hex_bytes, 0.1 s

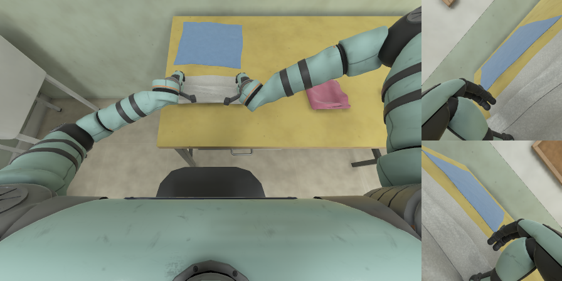R 117 497 400, 0 96 27, 0 -27 96, 50, tips 13 8 105, 18 71 105, 4 71 105. L -121 498 411, 1 96 27, 0 27 -96, 50, tips 13 -8 104, 18 -71 105, 3 -71 105. Base. Head 0 63. Camera 1325, 0 95 32, 100 0 0

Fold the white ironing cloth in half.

7F47EF7EB8008008007487FF84C80080A7B78067FF7B38007FF80D7F97E280080074A7FF7B48008048478017FF84D800800800800800800
